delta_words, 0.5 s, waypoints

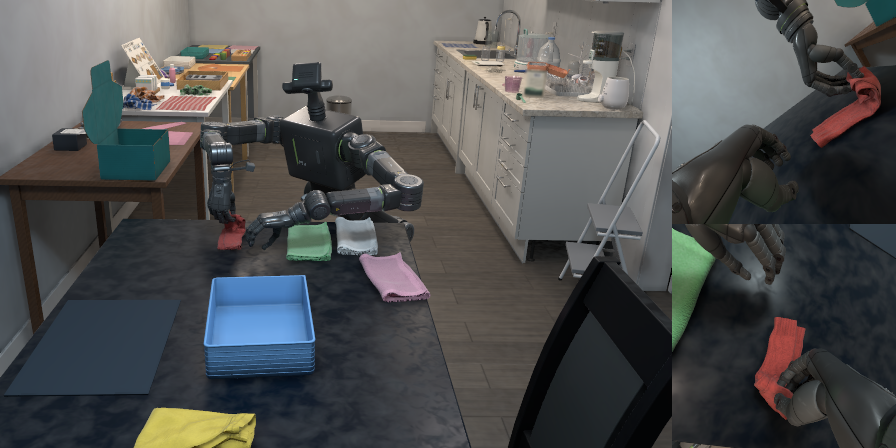R -326 805 2075, 18 80 57, -23 59 -77, 4, tips 16 41 122, 21 59 124, 4 60 124, -12 56 121, -27 58 109. L -222 825 1899, -45 89 -6, 88 45 11, 30, tips 15 -24 124, 21 -69 125, 4 -69 125, -12 -69 122, -28 -71 109. Base. Camera 1632, 1 37 93, 100 -2 0

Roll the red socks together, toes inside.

R right 3 down 3 away 28 tipaway 4 cw 8 tipright 1 close 4t501507498i500494498m500499499r500500500l500500500 L right 0 open 1t500501500l500500500 B500500500
